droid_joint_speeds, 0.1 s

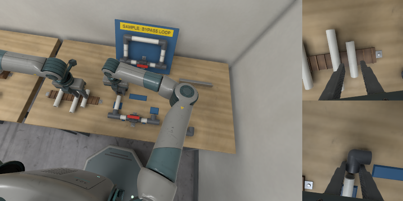R joints 81 15 -89 99 -99 91 -101, 561 8 19, 0 -1 -100, 7 -100 1, 32. L joints 96 46 -101 129 -91 82 -92, 470 197 73, 0 0 -100, 9 -100 0, 40. Torso joints 657. Base. Camera 232 -206 819, 37 2 -93, 21 -98 6

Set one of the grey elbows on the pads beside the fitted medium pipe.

[0.00, 0.00, 0.00, 0.00, 0.00, 0.00, 0.00, 0.83, -0.05, 0.00, -0.03, 0.00, -0.07, -0.03, 0.01, 0.69, 0.000, 0.000, 0.000, 0.00]
